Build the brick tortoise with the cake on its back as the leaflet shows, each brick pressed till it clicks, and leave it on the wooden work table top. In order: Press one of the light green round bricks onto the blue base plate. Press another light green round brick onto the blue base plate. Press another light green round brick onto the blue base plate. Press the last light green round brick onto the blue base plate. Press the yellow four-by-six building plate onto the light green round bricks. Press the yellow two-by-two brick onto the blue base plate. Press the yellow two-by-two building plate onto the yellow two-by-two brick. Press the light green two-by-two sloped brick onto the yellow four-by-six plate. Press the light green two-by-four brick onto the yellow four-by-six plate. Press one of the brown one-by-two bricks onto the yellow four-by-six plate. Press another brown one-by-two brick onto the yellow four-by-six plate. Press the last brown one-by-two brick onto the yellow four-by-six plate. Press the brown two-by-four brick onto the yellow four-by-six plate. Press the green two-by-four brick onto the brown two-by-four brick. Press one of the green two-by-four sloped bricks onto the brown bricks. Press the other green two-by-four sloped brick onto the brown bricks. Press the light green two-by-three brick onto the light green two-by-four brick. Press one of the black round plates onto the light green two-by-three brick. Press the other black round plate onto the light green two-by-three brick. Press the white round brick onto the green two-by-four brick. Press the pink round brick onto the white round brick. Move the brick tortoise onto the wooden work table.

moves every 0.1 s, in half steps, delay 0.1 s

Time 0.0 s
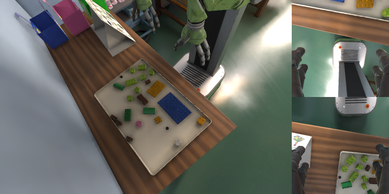C563 R477633425500600500573500432126t518426647i518574647m482574647r482426647e521599482 L529639370500600500427500568126t518574647i518426647m482426647r482574647e590600410

R501500502 L501500502
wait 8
L504500502t500499500i500501500m500501500r500499500
R499502498t500506500i500494500m500494500r500506500 L519512505500498500500t500494500i500506500m500506500r500494500
R496504498t500512500i500489500m500489500r500511500e498500497 L540526511500494500500t500488500i500512500m500512500r500488500e531528521
R494508494500498500500i500489500m500489500r500511500e499496498 L571550525500490500500t500488500i500512500m500512500r500488500e558544542
R492512491500496500500t500509499i500489499m500489499r500511499 L593568534500488500500t500491500i500511500m500511500r500489500
R490512487500496500500t500506500i500489500m500489500r500511500 L599582543500488500500t500494500i500511500m500511500r500489500
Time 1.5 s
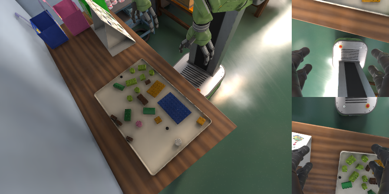C563 R476635424500600500574500432109t518438647i518563647m482563647r482437647e520598480 L540647373500600500424500565107t518562647i518438647m482438647r482562647e602608419

R489514490t500506500i500489500m500489500r500511500e493504492 L589592547502490499500t500495500i500511500m500511500r500489500e579540572
R489514490498496501500t500506500i500488500m500488500r500512500e498498497 L575602546501494497500t500495500i500511500m500511500r500489500e572542564
R487514489t500506500i500489499m500489499r500511499e500496500 L563612546t500494500i500511500m500511500r500489500e567532556
R486512488500496500500t500507500i500489494m500489494r500511494e498498497 L557616547t500493500i500511500m500511500r500489500e563516550
R487514487t500508500i500488489m500488489r500512489 L557618547t500492500i500511500m500511500r500489500e559500546
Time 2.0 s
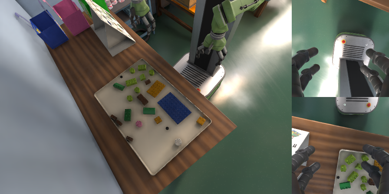C563 R473639421500600500576500434083t518447647i518546646m482546646r482454646e518598478 L560673385500600500420500560083t518553647i518454647m482454647r482546647e620617435

R488514488500496500500t500509499i500487485m500487485r500513485 L557618547t500491500i500512500m500512500r500488500
R488514488t500509495i500489489m500489489r500511489 L557618547t500491500i500512500m500512500r500488500
R488512488498498501500t500509492i500490494m500490494r500510494 L554618547t500491500i500510500m500510500r500490500
R489514490498496501500t500509488i500490498m500490498r500510498 L553616545t500490500i500505500m500505500r500495500
R490512492t500512488i500494499m500494499r500506499 L547600539t500488500i500503500m500503500r500497500
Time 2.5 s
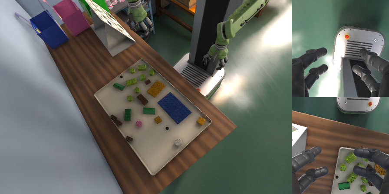C563 R469642418500600500577500437051t518461641i518528631m482528631r482472631e516601475 L574704397501600501420500560054t518540647i518470647m482470647r482530647e629615443

R491510494500498500500t500510492i500495500m500495500r500505500e489538486 L538578531t500498499i500505499m500505499r500495499e506496506
R492506495t500508496i500497500m500497500r500503500 L528554523t500490497i500517495m500517495r500483495
R495504496t500506499 L518536515t500496500i500501500m500501500r500499500
R499502498t500505500 L509518506t500491499i500508498m500508498r500492498
Rt500504500 Lt500500501i500491502m500491502r500509502
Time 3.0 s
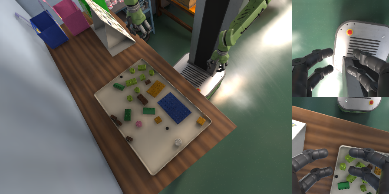C563 R468645416500600500578500438030t518476631i518521631m482521631r482479631e514606473 L582721403500600500420500560033t518527646i518478645m482478645r482522645e630614443

Rt500505499i500495498m500495498r500505498 L501500502i500494501m500494501r500506501
Rt500502500i500499500m500499500r500501500
Rt500502499i500496499m500496499r500504499
R500502500t500500501i500502501m500502501r500498501
R500510500 L500508500
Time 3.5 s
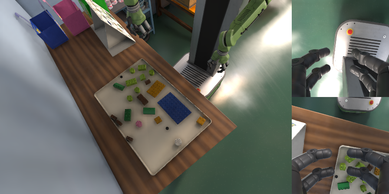C563 R468645416500600500578500438023t518480630i518518630m482518630r482482630e514606473 L582721403500600500420500560039t518528646i518472646m482472646r482528646e630614443

R500524500e500524500 L500526500e497524507
R500540500e500542500 L500542500e497544507
R500552500t500500499e501552502 L500552500e499552503
R500554500e501552502 L500554500e499550498
R500554500e501552502 L500554500e497550499
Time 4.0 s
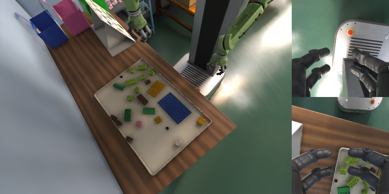C563 R468654416500600500578500438025t518479631i518520631m482520631r482480631e514616473 L582730403500600500420500560039t518528646i518472646m482472646r482528646e630625443

R500544500e500546500 L500544500e501546502
R500528500e500534500 L500528500e505536504
R501512502 L500512500e505518504
hold
hold
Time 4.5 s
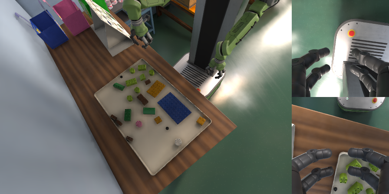C563 R468662416500600500578500438025t518479630i518520631m482520631r482480631e514623473 L582738403500600500420500560039t518528646i518472646m482472646r482528646e630632444

hold
hold
B501501499
B506507496
L500500500 B514518490
B524530484
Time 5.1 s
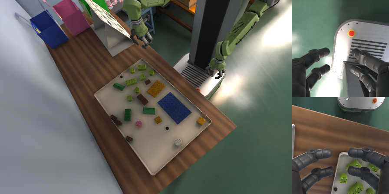C563 R468662415500600499578499437025t518479630i518520631m482520631r482480631e515623469 L582738400501600499421501561039t518528646i518472646m482472646r482528646e630632439

B531540479
B536545475
B537547474
B536544476
B531538479
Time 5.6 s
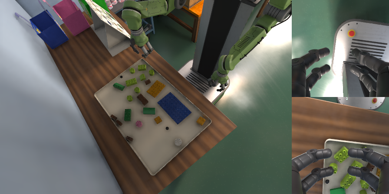C563 R468662395500600500572500431025t518479630i518520631m482520631r482480631e519623445 L580739372500600501426500567040t518528646i518472646m482472646r482528646e632632405

R498500507 B523528484
B513517490
L499498506498500501500
L501498507
hold
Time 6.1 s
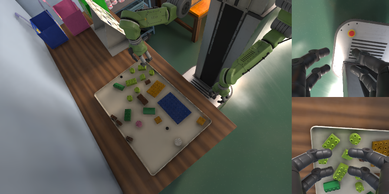C563 R467662386500600500570500428025t518479630i518520631m482520631r482480631e521623437 L579739358500600501429500570040t518528646i518472646m482472646r482528646e632632392

hold
hold
hold
hold
hold
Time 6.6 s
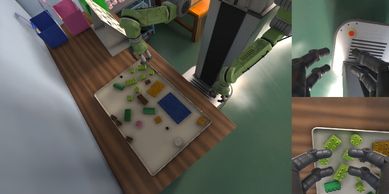C563 R467662386500600500570500428025t518479630i518520631m482520631r482480631e520623436 L579739359500600500428500570040t518528646i518472646m482472646r482528646e632632393

hold
R480518498e491502492
R456538489500502500500e475508482
R423550485e452518466 Le501500502
R403550485498502501500
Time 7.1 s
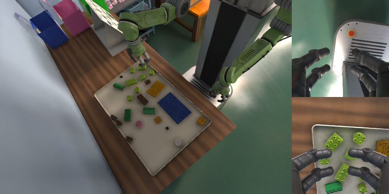C563 R461668385501600500569500428025t518479630i518520631m482520631r482480631e515625432 L579739359500600500429500570040t518528646i518472646m482472646r482528646e632632393

R412540489498502501500
R437530495
R468514498500502503500
hold
R501498502
